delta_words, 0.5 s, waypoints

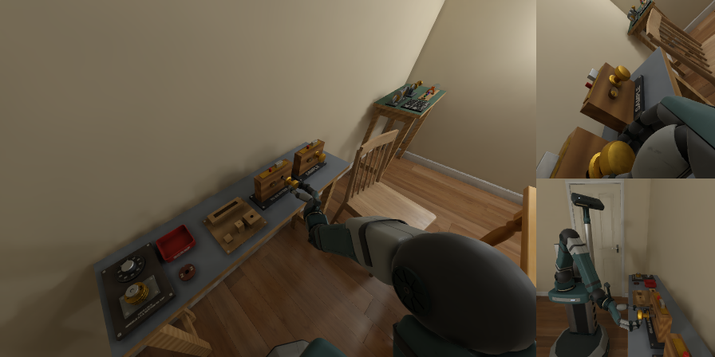R 106 504 496, -67 0 75, 71 30 64, 37, tips 16 20 125, 21 73 125, 4 71 125. Base. Head 50 43. Camera 586, 0 68 73, 100 0 0

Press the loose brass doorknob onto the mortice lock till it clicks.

R left 10 up 1 away 13 ccw 1 tipleft 1 close 15t504532490i499478494m500488496 B500500500 E499500
